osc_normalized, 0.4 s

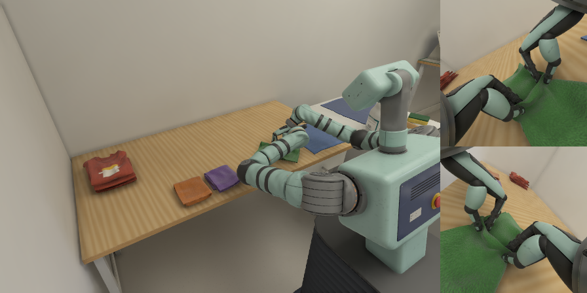R 625 -67 798, -19 19 -96, 55 83 5, 4, tips 14 25 104, 18 41 105, 6 44 104. L 575 -14 797, 17 -21 -96, -88 -47 -5, 4, tips 14 -27 104, 19 -42 106, 2 -45 103. Base. Camera -200 691 1523, 74 -38 -55, -48 -88 -4

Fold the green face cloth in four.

[-0.001, 0.001, 0.064, 0.000, 0.000, 0.000, 1.00, 0.000, 0.000, 0.000, 0.000, 0.000, 0.000, 0.000, 0.000, 0.000, 0.004, 0.005, 0.069, 0.000, 0.000, 0.000, 1.00, 0.000, 0.000, 0.000, 0.000, 0.000, 0.000, 0.000, 0.000, 0.000, 0.000, 0.000, 0.000]
